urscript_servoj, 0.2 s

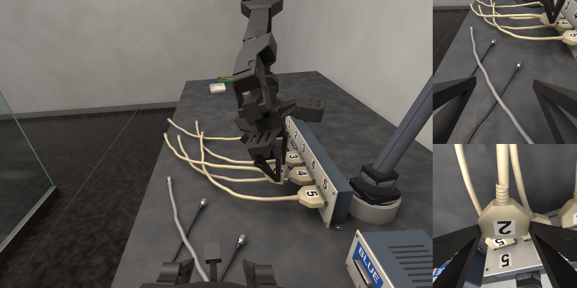R joints 64 14 99 22 65 -91, 180 -66 95, -28 20 -94, -56 -83 0, 52. L joints 29 13 111 66 57 64, 356 127 115, -15 -79 -59, -97 24 -6, 66. Camera 372 306 414, -13 -84 -52, -98 20 -8
servoj([1.1158, 0.2417, 1.7359, 0.3836, 1.1379, -1.5880]) # right
rq_move(54) # right
servoj([0.5085, 0.2337, 1.9393, 1.1453, 0.9987, 1.1207]) # left
rq_move(0) # left

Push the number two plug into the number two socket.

servoj([1.1110, 0.1315, 1.8930, 0.3894, 1.1206, -1.6867]) # right
rq_move(72) # right
